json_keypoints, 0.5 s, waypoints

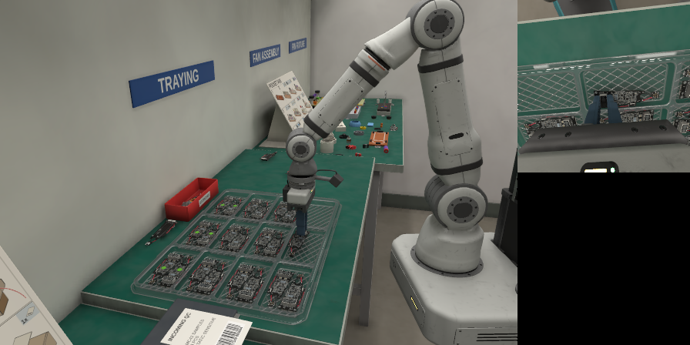R 415 -41 908, -1 0 -100, 30 95 0, 12. Base. Camera 490 873 1410, 3 -93 -35, -100 -2 -3
{"arm": {"points": [416.0, -41.1, 1027.6, 410.4, -56.0, 907.6, 419.9, -25.7, 907.6]}, "base": [0.0, 0.0, 0.000]}

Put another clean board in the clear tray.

{"arm": {"points": [416.1, -41.5, 1016.1, 411.0, -55.0, 896.1, 419.7, -27.5, 896.1]}, "base": [0.3, 0.0, -0.001]}
